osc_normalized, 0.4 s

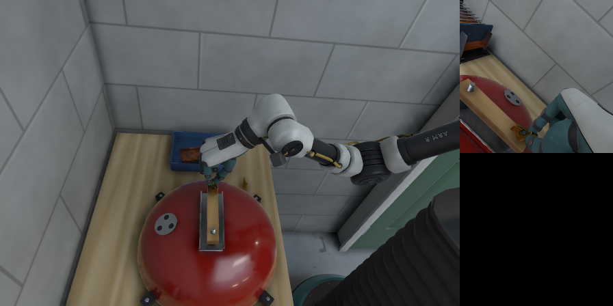R 575 -335 223, 12 1 -99, 99 -1 12, 0, tips 15 37 124, 17 51 126, 6 45 63, -10 43 56, -22 42 51. Base. Camera 701 78 808, -24 -62 -74, -96 25 11

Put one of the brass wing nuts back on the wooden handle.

[-0.005, 0.002, -0.020, 0.003, -0.015, 0.000, 1.00, -0.002, -0.018, 0.006, -0.005, 0.017, 0.011, 0.000, 0.000, 0.000, 0.000, 0.000, 0.000, 0.000, 0.000, 0.000, 0.000, 0.000, 0.000]
